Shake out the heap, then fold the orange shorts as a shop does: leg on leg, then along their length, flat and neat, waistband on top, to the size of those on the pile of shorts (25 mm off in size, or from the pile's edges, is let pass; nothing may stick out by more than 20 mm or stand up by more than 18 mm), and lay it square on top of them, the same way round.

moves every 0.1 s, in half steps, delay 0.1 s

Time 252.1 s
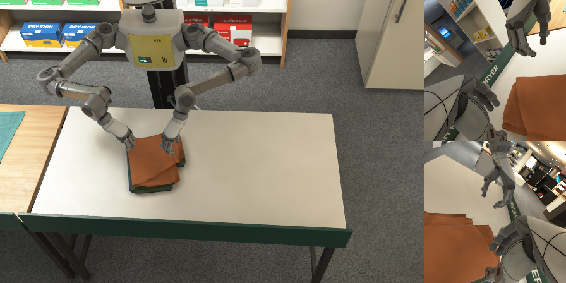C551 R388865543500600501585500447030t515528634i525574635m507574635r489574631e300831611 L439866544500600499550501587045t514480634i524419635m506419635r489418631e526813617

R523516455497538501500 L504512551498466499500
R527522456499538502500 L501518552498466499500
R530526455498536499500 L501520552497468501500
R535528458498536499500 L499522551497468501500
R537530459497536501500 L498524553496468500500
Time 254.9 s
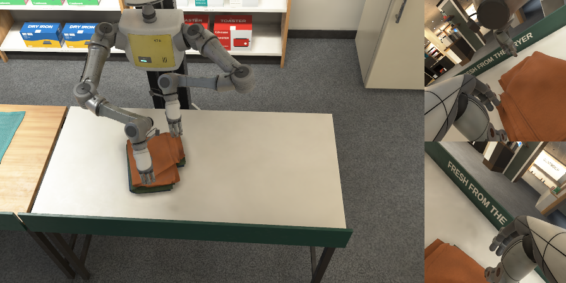C551 R413887516500600500522500402030t515528634i525574635m507574635r489574631e339842599 L435883577502600492479508597046t514476634i525412636m506416636r489418631e518831607

Lt515427468i503446474m499427478r494440485
Lt511450471i501465477m498441474r493443474
Lt505477482i500485487m499475484
Lt501494495i500492493m499490491r498486487
Lt501496495i501496495m500495495r499495494
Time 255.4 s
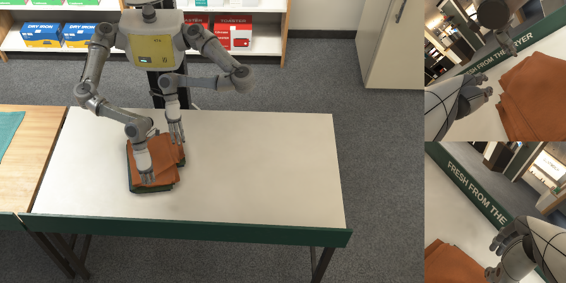C551 R413887516500600500522500402030t515528634i525574635m507574635r489574631e339842599 L435883577502600492479508597039t529399605i528349608m505340615r481347609e518831607

L498500503t501496496
R499504502 L496508502
R501512503502500501500 L493518503501500503500
R501520503504500500500 L493528503502500504500
R502522501 L493534503503500507500
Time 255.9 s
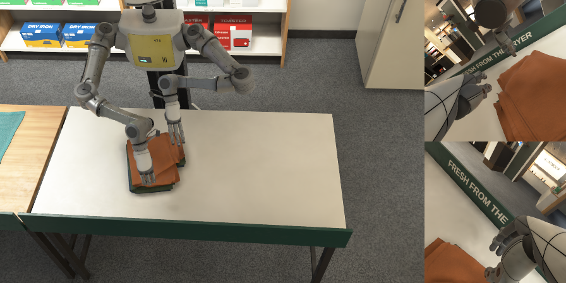C551 R413890516500600502522502402030t515528634i525574635m507574635r489574631e340843599 L434887577500600492479507597039t530395601i529346604m505335610r481344605e518834607

R502524501503502499500 L492536502503500507500
R502524501503502502500 L490538501503500507500
R502526501503500502500 L489538503503500507500
R502526501e513508501 L489540503503500507500
R501524503503500499500 L492538502503500507500
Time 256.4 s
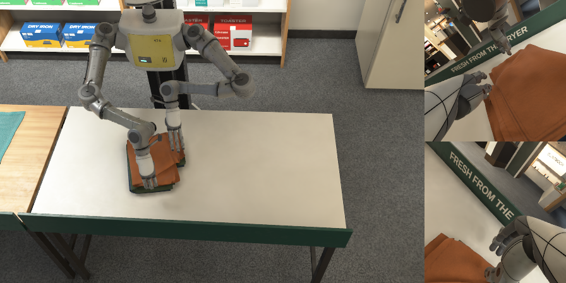C551 R414897516499600504521505402030t515528634i525574635m507574635r489574631e343846599 L432897577495600496478503598039t530396601i529345604m505335610r481344605e518842608

R502520501503500499500 L492534502503500507500e502520504
R502520501504500500500 L492528505501500505500
R502516501 L493522503501500505500
L496512502
R498500503
